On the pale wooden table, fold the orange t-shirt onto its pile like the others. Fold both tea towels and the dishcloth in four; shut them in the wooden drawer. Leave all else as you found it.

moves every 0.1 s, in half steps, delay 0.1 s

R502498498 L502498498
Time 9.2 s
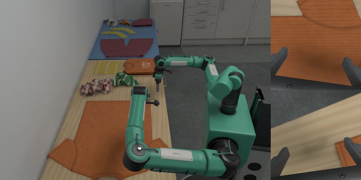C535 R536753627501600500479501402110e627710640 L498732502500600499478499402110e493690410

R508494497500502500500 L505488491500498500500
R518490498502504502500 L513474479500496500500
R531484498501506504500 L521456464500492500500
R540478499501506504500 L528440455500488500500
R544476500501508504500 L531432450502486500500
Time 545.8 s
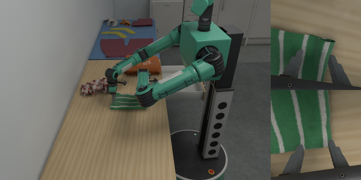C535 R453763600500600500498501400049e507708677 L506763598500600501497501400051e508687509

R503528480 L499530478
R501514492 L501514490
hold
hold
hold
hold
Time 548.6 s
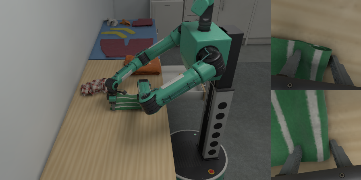C535 R451777598500600506497506400057e508712668 L506777595500600506496506400058e513694503

R502504500
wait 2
R502504502500500500492 L502502500500500500494
L502502502
R503502504500500500494 L501502504500500500487
R503502504 L503502506
R501504504500502500493 L503502506500498500481
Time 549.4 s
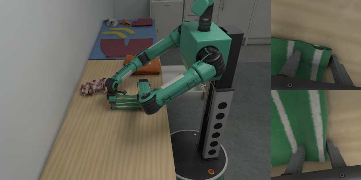C535 R451777599500600506497506400043e508712669 L506777595500600506496506400058e513694503

R501504506
R503502504500500500494 L502504502498500502492
R503502506
R501504504500500500493 L502502502500500500493
R503504504 L502504502
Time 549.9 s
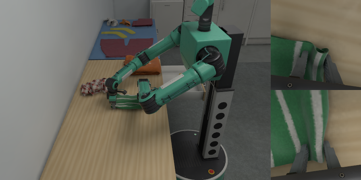C535 R451777600500600507497507400031e508712670 L506777596499600506497506400031e513694504

R503504504498500500493 L502504502500500500493
L501502504
R501504506500500500491 L501504504498500500492
R501502506 L501504504
R501504508500500500492 L503504504500500500492
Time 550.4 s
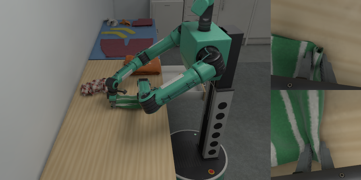C535 R452777600500600506497506400016e508712670 L506776597500600507497507400017e513695505

hold
R501504506500500500493 L501504504500500500492
R501504506500502498493 L502502502498500500492
R501504504500502498493 L502504502498500500493
R502504502500500500500 L502504500500500500500
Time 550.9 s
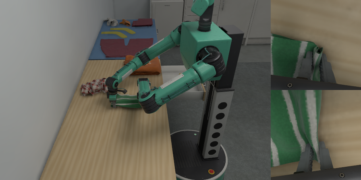C535 R452776601500600507497507400014e508711671 L506776598500600506497506400015e513695506

hold
hold
R502492502 L502492500
R504480502502500500500 L502478500502500500500
R504464502 L502462502504500499500
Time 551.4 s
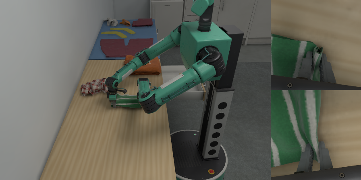C535 R452775601500600507497507400013e508711671 L506776598500600506497506400015e512694506

R504452501504498499500 L504448502504498499500
R504444502 L504444502504498501500
R504444502504500501500 L503446504504500501500
R503446510504500501500 L501448510504500501500
R502450516 L502450516
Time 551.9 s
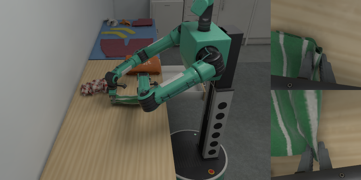C535 R452764602500600510497510401012e506708673 L506763599500599510497510401015e511689503

R501450520502500498500 L503450523502500498500
R501450522 L503452525
R503452523504500501500e490476517 L503452525502500500500
R503454525 L503452525502500500500
R503452525 L505454527
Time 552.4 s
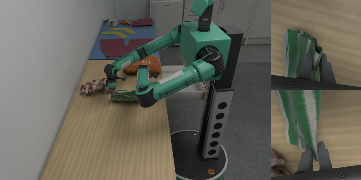C535 R452751607500599512497512401012e504703678 L506750604500599512498512401015e508683506

R503454525e491470525 L503456527
R503454527498500500500e488458533 L502454529
R503454527e492464531 L502456529498500500500
R503454527498500500500e494464531 L502456529496500501500
R503458527498500500500e494460531 L504458531
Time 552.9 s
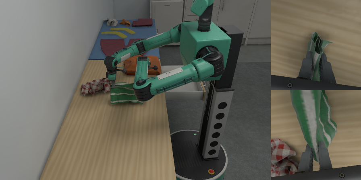C535 R452739614500599512497512401012e502694686 L506738612501599512498512401015e505678513

R501468522498500500500e497470526 L505468525498500500500
R502476516498500500500 L502478516
L501490508
R502494500 L502496502
hold
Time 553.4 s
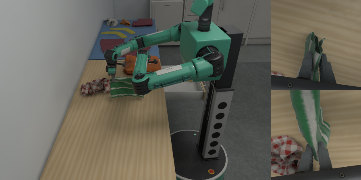C535 R452731620500600510497510401012e501688692 L506731618501599510497510401015e503674520

hold
hold
hold
hold
hold
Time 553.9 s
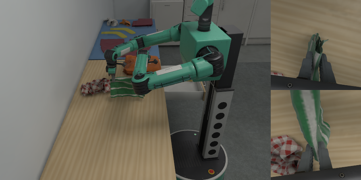C535 R452731620500600510497510401012e501688692 L506731618500599510497510401015e503674520

hold
hold
hold
hold
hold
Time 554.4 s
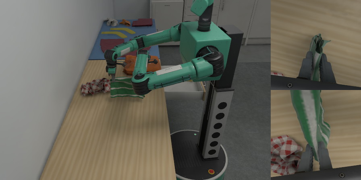C535 R452732620500600510497510401012e501688692 L506731618500599510498510401015e503674520

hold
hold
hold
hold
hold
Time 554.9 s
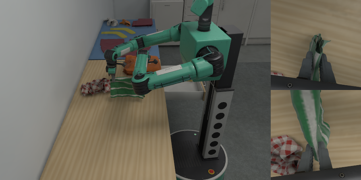C535 R452732620500600510497510401012e501688692 L506731618500599510498510401015e503674520

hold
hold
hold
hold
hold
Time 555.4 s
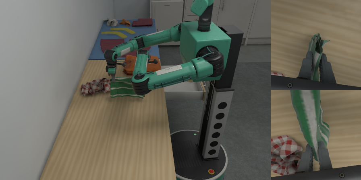C535 R452732620500600510497510401012e501688692 L506731618500599510498510401015e503674520

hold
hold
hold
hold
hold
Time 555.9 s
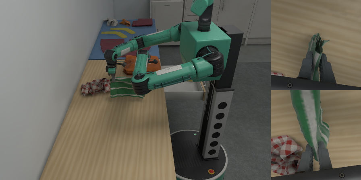C535 R452732620500600510497510401012e501688692 L506731618500599510498510401015e503674520

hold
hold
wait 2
B496498500
B490494500
B484489500
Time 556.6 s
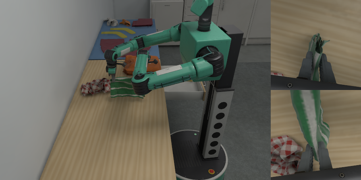C535 R453732620501599510497510401012e502688693 L507732618501599511498511401015e503674520

B478485500
B471482500
B465479500
B461475500
B456472500
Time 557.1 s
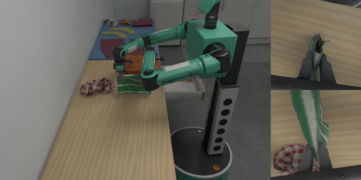C535 R467732631500599510497510401012e514688702 L521731629501599511497511401015e515674529

B452469500
B448467500
B444465500
B442464500
B440462500
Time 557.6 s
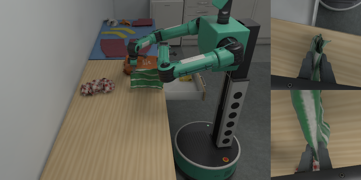C535 R493732651500600510497510401012e539688722 L547731649501599510497510401015e540674549

B439461500
B440461500
B439461500
B440462500
B441463499
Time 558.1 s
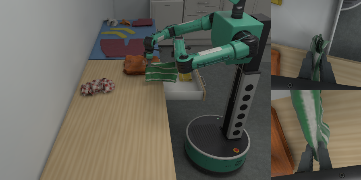C535 R524732675500600510497510401012e569688745 L577731673500599510498510401015e571674572

B444465500
B448467500
B451469500
B456472500
B460475500
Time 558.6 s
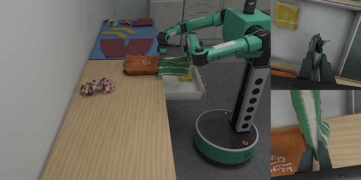C535 R550731696500600510497510401012e597688766 L604731694500599510497510401015e598674594

B466478500
B472482500
B477485500
B483489500
B490494500
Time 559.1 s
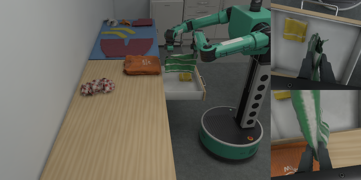C535 R565732707500600510497510401012e613688779 L619731706500599510497510401015e614674606

hold
L501498496500500500500
hold
hold
hold
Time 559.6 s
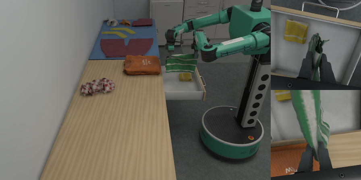C535 R566732708501599510497510401012e615688781 L620731706501599510498510401015e617674608

hold
hold
hold
hold
hold
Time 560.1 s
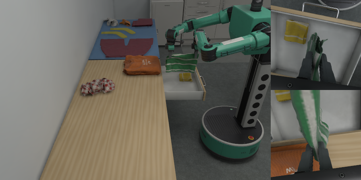C535 R567732708500600510497510401012e616688781 L621731707500599510497510401015e617674608

L502498498
hold
hold
hold
hold
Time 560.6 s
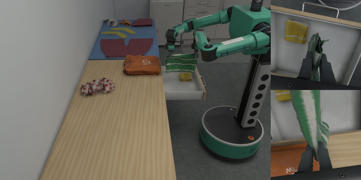C535 R567732708500600510497510401012e616688781 L621731707500599510497510401015e617674608

hold
hold
hold
hold
hold
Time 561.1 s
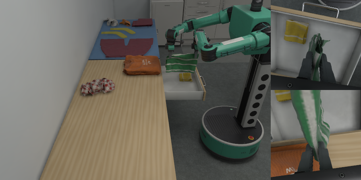C535 R567732708500600510497510401012e616688781 L621731707500599510497510401015e617674608

hold
hold
hold
hold
hold
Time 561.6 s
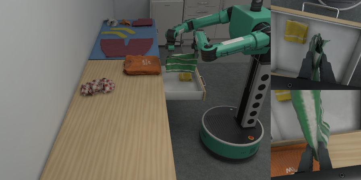C535 R567732708500600510497510401012e616688781 L621731707500599510497510401015e617674608

R503508506 L503508506
R506518515 L506520517
R507530525 L507532525
R508538529 L508540529
R507546527 L507546527
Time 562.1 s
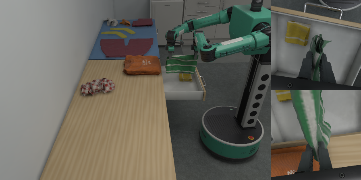C535 R567737712500599510497510401012e617690784 L621737711501599510497510401015e617676612

R507548523 L507548523
R504550517 L504550515
R503552510502500502500 L503552510
R503554506 L503554506
R503554504 L501554506
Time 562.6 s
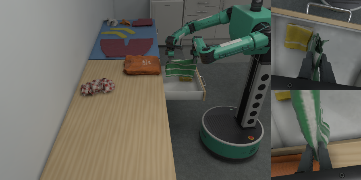C535 R568751718500599511497511401012e622695788 L622751716500599510498510401015e619683618

R501554504 L501554504
R501554504e505516493 L501554504
R502552500502500500500e502514488 L502554500502500502500
R501550496504500501500e501516480 L502552496504500501500
R502546482508500499500 L502546482508500499500
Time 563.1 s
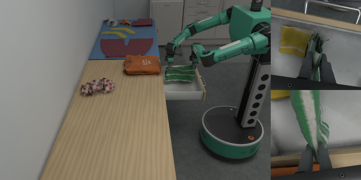C535 R568766719500599511497511401012e624700787 L622766717500599511497511401015e621691620

R502538468510500499500 L500538468512500502500
R502528454512500502500 L500530456514500502500
R502522450512500502500 L500524452512500500500
R500518450512500500500 L500518450512500500500
R500514450512500500500 L501514448510500499500
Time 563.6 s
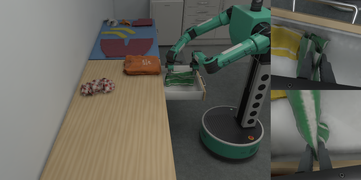C535 R568775709500598521497521402012e622705774 L622775708500598521497521402015e625697608

R501510448512500500500 L501510446510500499500
R503510446510500499500 L501510446510500499500
R503514446506500501500 L501514448
R501518448 L500518450504500501500
R500524452e497504443 L500524452500500500500
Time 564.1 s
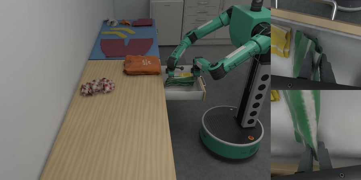C535 R568779695501596529497529404012e618706756 L621779693501596529497529404015e630698591

R502528454496500499500e501506448 L500530452496500499500
R502532454494500501500e504510450 L500534454492500501500
R502538456492500501500 L500538456492500501500
R501540458490500501500 L501540458490500501500
R501540458486500500500 L501540458486500500500
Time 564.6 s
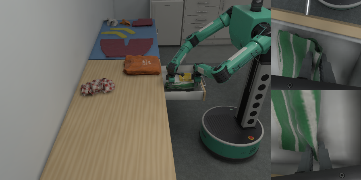C535 R567789682501597525497525403012e619709742 L621789681501597525497525403015e634699583

R501540460482500502500 L501542460482500500500
R501540464482500502500 L499542462482500502500
R500532472484500502500 L502534472484500502500
R501522480488500500500 L500522482488500500500
R503512492494500501500 L501510492
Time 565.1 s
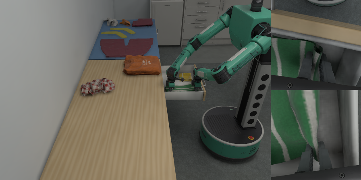C535 R567799673500599511497511401012e623713735 L621799671500599510497510401015e634701584

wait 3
R502498500
hold
R502498500498500500506
R502498498 L500498498498498500500
R501498496498500500510 L501498496496498499510
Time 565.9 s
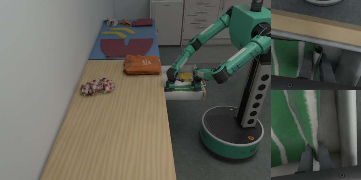C535 R567800672500600509497509400013e623714735 L621800670500600509497509400015e634702584

R501496494496500499500 L501500496496500501508
R501496494496500499515 L501500494496500501524
R501496494496500499500 L501498494
R501496494498500500507 L501498496498500500530
R501498496498500500500 L501498496498500500500
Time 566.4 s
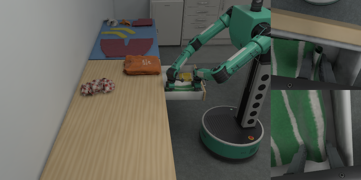C535 R567800670501600506497506400038e624714734 L620800669500600506498506400018e634701585

L500498498498500500500
hold
hold
R504482501496498501500 L504482499496500501500
R506464501492498501500 L504464497492500501500
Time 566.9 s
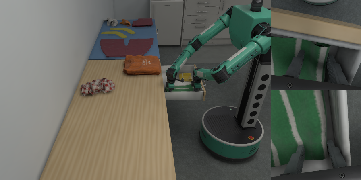C535 R567800669501600505497505400045e624714734 L620800668500600505498505400045e634701585

R506444503492500501500e487488541 L502444496492500501500
R505432505e483480536 L500432498
R503424506498500500500 L499426496498500500500
R505426509 L499424494
R505424511 L497426494
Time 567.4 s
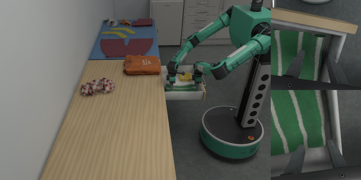C535 R568783670500600500498500400045e621711744 L620784667499600500498500400045e630693583

R506426515 L497428494
R505428523 L495432489
R508432531e489476539 L494438485
R511436538e490476547 L495446479
R512442546 L493450477
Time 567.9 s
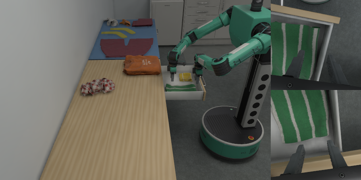C535 R569765676500600500497500400045e618706755 L618766664499600500498500400045e629682577

R513446552500500500500 L491454475
R513448556 L489458474
R515452556 L489460474
R515452558 L489460472
R515452558 L489462472
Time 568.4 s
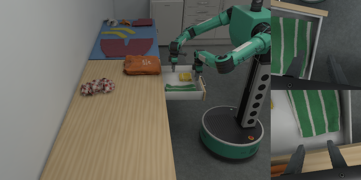C535 R573751690500600499497499400045e618701770 L615754657500600500498500400045e631674569

R515454556 L491464473
R512464544 L493472477
R508476529 L496480485
R504486517 L497490492
hold
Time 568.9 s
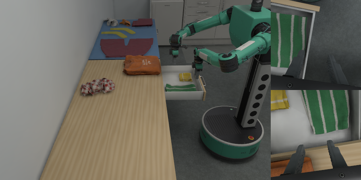C535 R575742702500600499497499400045e621698782 L613747651500600500498500400045e633669564

hold
hold
hold
B504504499
B510511497
L500500498 B517519495
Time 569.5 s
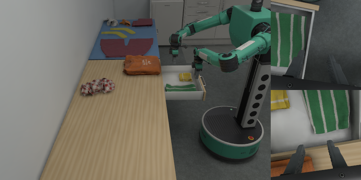C535 R575741702500600499497499400045e620698782 L612746650499600500497500400045e633669563

B523526494
B529532493
B535538491
B539543489
B542546488
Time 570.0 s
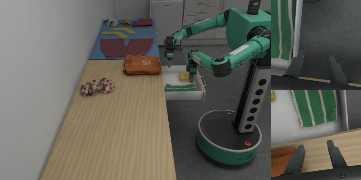C535 R561742688500600500494500400045e611698769 L597747636500600500495500400045e618669549

B545549488
B547550488
B547551487
B545549487
B542546488
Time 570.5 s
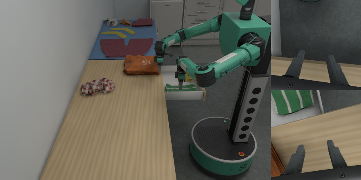C535 R539742667500600500490500401045e593698746 L573747613500600500490500401045e590669526

B540544490
B536539491
B530533492
B525528493
B518521495
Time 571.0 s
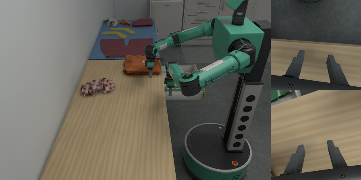C535 R521742651500600500486500401045e577698727 L553747595500600500486500401045e565669508

B512513496
B505505498
B505501500
B511500501
B521501500
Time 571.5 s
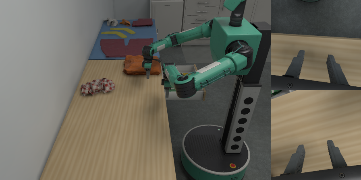C535 R517741648500600500485500401045e572698722 L548746592499600500485500401045e558669503

B529502500
B537503500
B543503500
B547503499
B550503500
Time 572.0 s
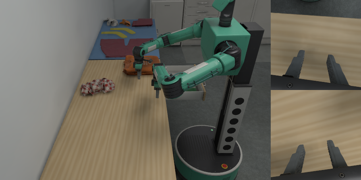C535 R498742647500600500485500401045e555698721 L529747591500600500486500401045e541669502

B554504500
B555504500
B554504500
B553503500
B549503500
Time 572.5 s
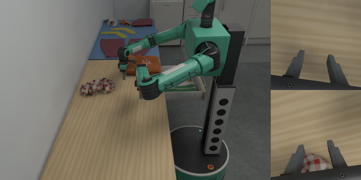C535 R469742646500600500485500401045e527698720 L500747590500600500486500401045e513669501

B544503500
B539503500
B532502500
B524502500
B516501500
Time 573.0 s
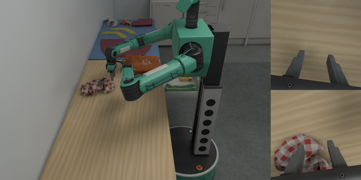C535 R447742645501600500485500401045e504698719 L478747589500600500486500401045e490669500

B507500500
hold
hold
hold
hold
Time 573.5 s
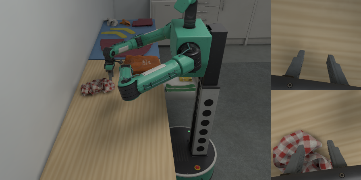C535 R446741645500600500485500401045e500698719 L477746589499600500486500401045e486669500

R488498515500498500500 L497492492500494500500
R478494531 L498482482500486500500
R466492548500496500500 L500474472500478500500
R458492559500494500497 L498470466500472500500
R451492564500494500500 L495468463500470500500
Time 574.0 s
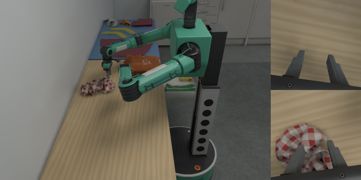C535 R439741653501600500488500401043e500696721 L475743585500600500498500400045e488667496

R451494564500494502500 L495466463500470500500
R452492562500492502500 L497466463500470500500
R451492564500492500500 L497466461500470500500
R454492563502494500500 L497468463500472498500
R454492561502494502500 L497470463500472498500
